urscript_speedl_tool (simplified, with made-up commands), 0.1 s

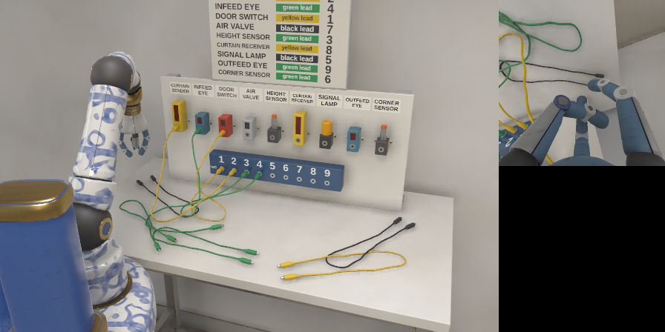R -376 620 1488, -5 99 15, -34 -16 93, 29, tips 0 28 103, 17 10 147, -17 10 146. Base. Camera 781, -1 41 91, 100 2 0

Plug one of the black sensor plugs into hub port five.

speedl(in_tool([-0.044, 0.177, 0.211, 0.20, 0.06, -0.64]), a=5)
rq_move(203)
set_thumb([0.000, 0.000, 0.000])
set_index([0.000, 0.000, 0.000])
set_middle([0.000, 0.000, 0.000])
set_base([0.000, 0.000, 0.00])
